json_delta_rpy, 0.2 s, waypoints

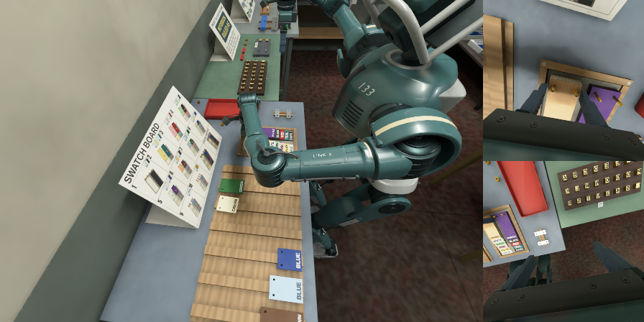R 333 -377 1088, 0 0 -100, -1 -100 0, 110. L 442 -34 832, -1 0 -100, -1 -100 0, 63. Base. Camera 361 584 1515, 12 -60 -79, -99 -13 -5

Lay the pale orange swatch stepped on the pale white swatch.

{"left": {"position": {"x": 0.0, "y": 0.0, "z": 0.1}, "rotation": {"roll": 0.1, "pitch": 0.0, "yaw": 0.0}, "grip": 0.66}, "base": {"forward": -0.1, "left": 0.0, "turn_left": 0.0}}
